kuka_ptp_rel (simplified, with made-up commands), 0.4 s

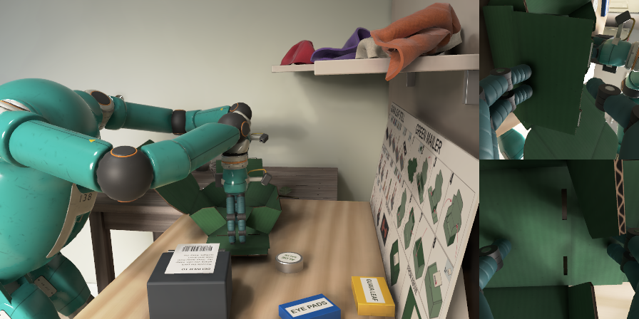R joints 90 50 -54 94 -103 99 -31, 538 -138 830, 1 -1 -100, 3 -100 1, 99, tips 0 -59 145, 12 57 146, -12 58 146. L joints 76 63 -41 96 -59 60 -54, 539 75 931, 1 -85 -53, 1 -53 85, 56, tips 0 37 146, 12 -36 147, -12 -36 147. Torso joints 394. Base. Camera 595 -1070 1192, -5 98 -21, 100 4 -4

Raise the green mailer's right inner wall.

R: PTP_REL {A1 -0.02, A2 0.03, A3 0.01, A4 0.08, A5 0.00, A6 0.00, A7 0.05}
R: GRIP(97.6)
L: PTP_REL {A1 5.70, A2 -1.04, A3 -1.66, A4 1.22, A5 -2.04, A6 -0.40, A7 6.64}
L: GRIP(55.2)
L: SET_index({index_x 0.0, index_y -1.3, index_z 0.0})
L: SET_middle({middle_x 0.0, middle_y 1.0, middle_z 0.1})
